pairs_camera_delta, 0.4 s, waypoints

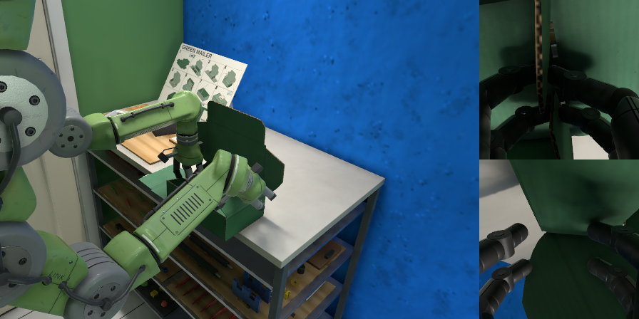R 40 72 951, 26 18 95, -65 -69 31, 49, tips 18 -34 146, 18 31 146, -18 34 147, -18 -34 147. L -153 79 1102, -5 87 50, -62 -42 67, 0, tips 18 -5 140, 18 -18 143, -18 -8 139, -18 6 138. Base. Camera 1459, 6 -87 -49

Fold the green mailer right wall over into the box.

R: position x=-15 y=+28 z=+25 rotation rx=-3.8 ry=+9.0 rz=-12.5 grip=+5 thumb thumb_x=+0 thumb_y=-1 thumb_z=+0 index index_x=+0 index_y=+3 index_z=+2 middle middle_x=+0 middle_y=+0 middle_z=+0 ring ring_x=+0 ring_y=-1 ring_z=+1 | L: position x=-3 y=+7 z=+4 rotation rx=-0.3 ry=-0.2 rz=+0.5 thumb thumb_x=+0 thumb_y=-12 thumb_z=-9 index index_x=+0 index_y=+18 index_z=-8 middle middle_x=+0 middle_y=+11 middle_z=-5 ring ring_x=+0 ring_y=-9 ring_z=-4 | base forward=+0 left=+0 turn_left=+0.0
